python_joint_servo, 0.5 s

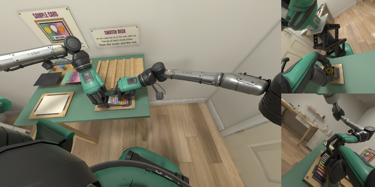R joints 90 2 -108 75 -17 43 84, 332 243 835, -27 43 -86, -47 72 51, 0, tips 21 44 80, 17 48 125, 6 44 74, -10 40 66, -22 39 60. L joints 97 95 -100 121 -61 90 74, 287 327 861, 0 1 -100, 64 77 1, 24, tips 16 -27 124, 24 -66 125, 6 -67 125, -10 -40 61, -22 -41 54. Torso joints 208. Base. Head 23 47. Camera 144 31 1245, 50 27 -82, 38 -92 -7
right.servo_j([1.566, 0.026, -1.881, 1.315, -0.302, 0.751, 1.462])
right.gripper.move(0.000)
right.move_thumb(0.021, 0.044, 0.080)
right.move_index(0.017, 0.048, 0.125)
right.move_middle(0.006, 0.044, 0.074)
right.move_ring(-0.010, 0.040, 0.066)
right.move_little(-0.022, 0.039, 0.060)
left.servo_j([1.701, 1.653, -1.737, 2.109, -1.056, 1.564, 1.286])
left.gripper.move(0.024)
left.move_thumb(0.016, -0.027, 0.124)
left.move_index(0.024, -0.066, 0.125)
left.move_middle(0.006, -0.067, 0.125)
left.move_ring(-0.010, -0.040, 0.061)
left.move_little(-0.022, -0.041, 0.054)
torso.move(0.208)
base.move(0.000, 0.000, 0.000)
head.move(0.396, 0.815)

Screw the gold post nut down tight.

right.servo_j([1.563, 0.025, -1.882, 1.311, -0.308, 0.751, 1.464])
right.move_thumb(0.021, 0.044, 0.081)
right.move_index(0.017, 0.046, 0.124)
right.move_little(-0.023, 0.038, 0.059)
left.servo_j([1.703, 2.079, -1.780, 2.352, -1.154, 1.014, 2.044])
left.gripper.move(0.017)
left.move_thumb(0.015, -0.031, 0.124)
left.move_index(0.024, -0.063, 0.125)
left.move_middle(0.006, -0.063, 0.125)
left.move_ring(-0.010, -0.040, 0.066)
left.move_little(-0.021, -0.039, 0.060)
torso.move(0.207)
